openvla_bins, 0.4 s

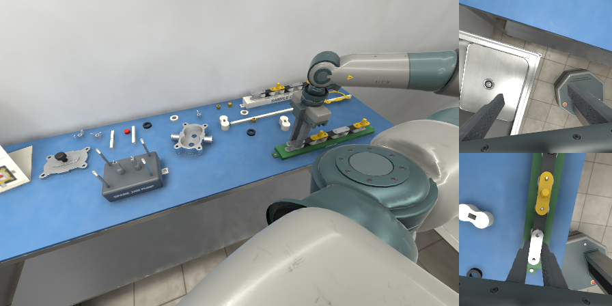R 240 -43 666, 0 65 76, 33 72 -62, 22. L -618 238 90, 0 65 76, 72 -53 45, 128. Base. Head -44 49. Camera 530, 0 -65 -76

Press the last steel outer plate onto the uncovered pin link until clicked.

127 128 128 128 128 128 122 128 128 128 128 128 128 255 128 128 128 128 128
